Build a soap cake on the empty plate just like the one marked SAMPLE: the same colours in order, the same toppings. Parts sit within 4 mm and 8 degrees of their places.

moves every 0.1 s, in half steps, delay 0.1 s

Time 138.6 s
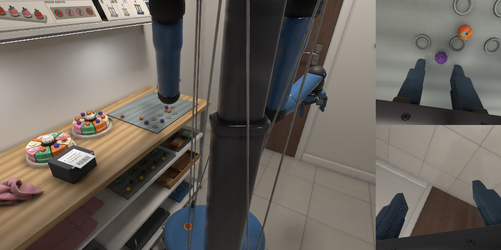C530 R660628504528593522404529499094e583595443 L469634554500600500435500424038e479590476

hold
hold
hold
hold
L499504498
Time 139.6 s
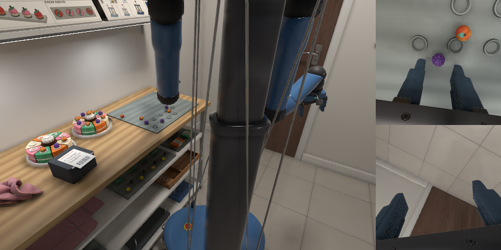C530 R660628503528593523404529499094e583595443 L468637554500600500435500424038e479590476

L499504498
hold
hold
hold
L504512500
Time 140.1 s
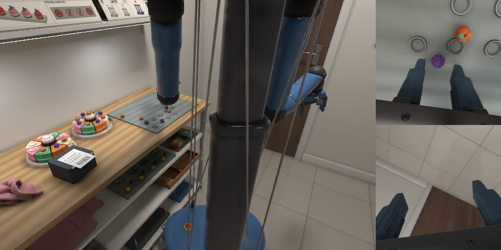C530 R660628503528593523404529499094e583595443 L468638554500600500435500424038e479591475

L504524500
L502528499
L501528497500500500479
L500520500
L500510500
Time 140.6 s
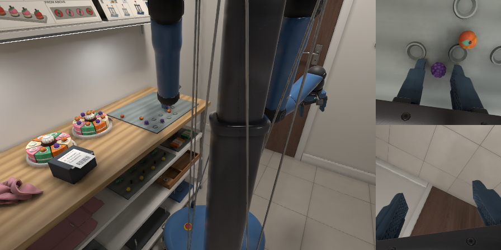C530 R660628503528593523404529499094e583595443 L469644553500600500435500424038e480591474

L500504500
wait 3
L500500500500500500495
hold
hold
L500488500
L498476496
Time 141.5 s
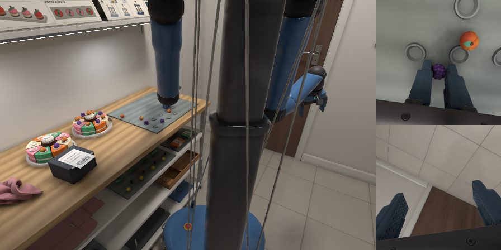C530 R660628503528593523404529499094e583595443 L469645553500600500435500424021e480591474

L490470490503500501500
L477468478505500502500
L458468464507500501500
L440468448505500502500
L425468434504500503500
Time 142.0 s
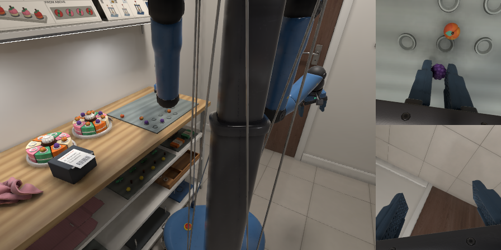C530 R660628503528593523404529499094e583595443 L463637549499600504435503424021e479592469

L416468425505500504500
L414468422503500505500
L413470420503500505500
L411472421501500506500
L409472422502498508500
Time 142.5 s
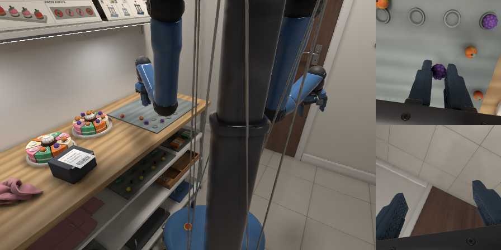C530 R660628503528593523404529499094e583595443 L441628529496600509435504424021e478595456

L409476422499498507500
L411480421499500507500
L412482423498500508500
L412488423497500506500
L409492422496500505500
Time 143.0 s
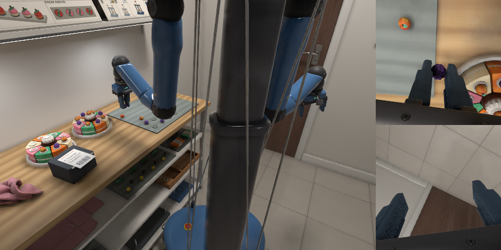C530 R660628503528593523404529499094e583595443 L417622507490599510435501424021e476595452

L407494421495498503500
L408496423494498501500
L409500422493500499500
L409502422492500498500
L409502422493500495500
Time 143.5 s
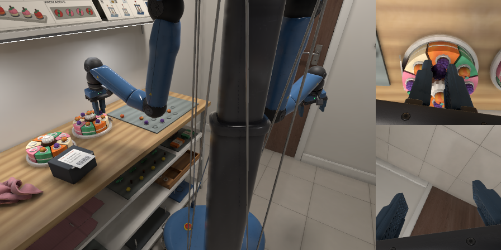C530 R660628503528593523404529499094e583595443 L392621485490599506435498424021e466594453

L409504420494500494500
L409506422494500494500
L419508430496500493500
L432510442496500493500
L450512459497500495500
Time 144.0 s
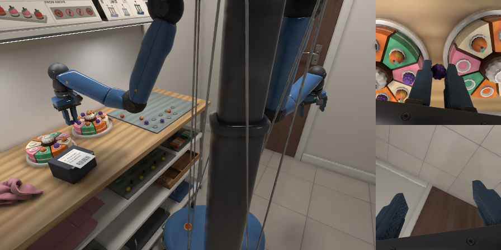C530 R660628503528593523404529499094e583595443 L368622464496600501435499424021e446587451

L468514474498500496500
L484508488499500498500
hold
hold
L496512502
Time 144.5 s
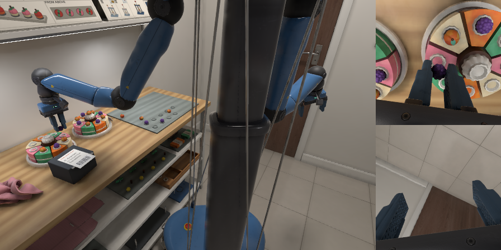C530 R660628503528593523404529499094e583595443 L361625458500600500435500424021e438584450

L495526503
L496532502
L498530501
L500522500
L500512500500500500510
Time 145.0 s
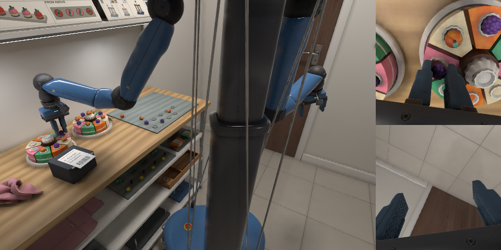C530 R660628503528593523404529499094e583595443 L360631458500600500435500424021e439584450

L500504500500500500508
hold
hold
hold
L502500499
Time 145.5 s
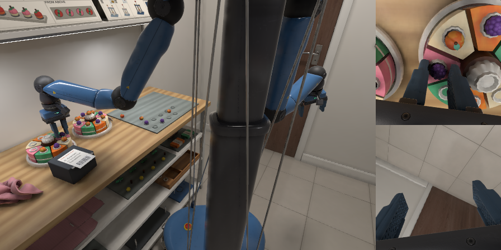C530 R660628503528593523404529499094e583595443 L360633458500600500435500424029e439584450

hold
hold
hold
L500476500
L501452502
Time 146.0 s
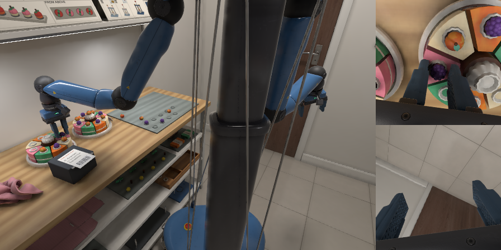C530 R660628503528593523404529499094e583595443 L360632458500600500435500424029e439584450

L512452509500500504500
L527466520500500509509
L549478535503500510500
L567484548502500508500
L584492561503500505500
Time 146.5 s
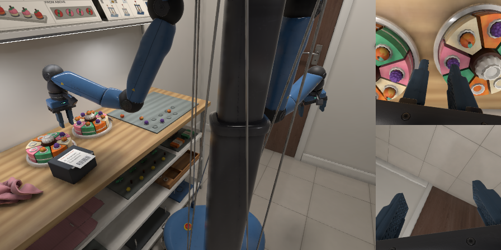C530 R660628503528593523404529499094e583595443 L368622464493600501435497424036e445587451

L596498571503500505500
L602502574505500504500
L602504574506500503500
L602506574504500500500
L602510574504500498500
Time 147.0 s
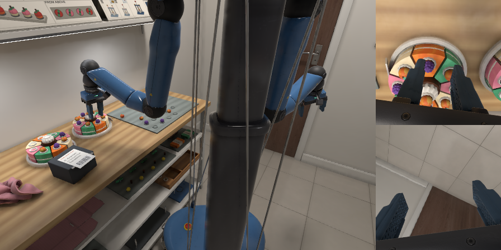C530 R660628503528593523404529499094e583595443 L395622484488599504435496424038e467594452

L602514574504500495500
L602516574503500494500
L603518576502500492500
L603520576502500492500
L600522575501502493500
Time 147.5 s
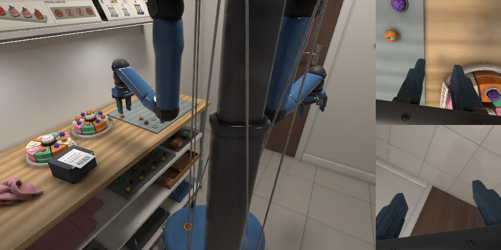C530 R660628503528593523404529499094e583595443 L423626504492600506435500424038e480596448

L600524575499502494500
L603524576498500492500
L603524576498500492500
L601524577497500495500
L600522575497500495500
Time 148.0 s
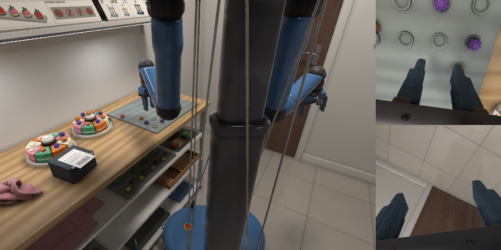C530 R660628503528593523404529499094e583595443 L451632524497600504435501424038e481596450

L591522567497500495500
L576520556496500497500
L555516543496500497500
L534512529
L517506514
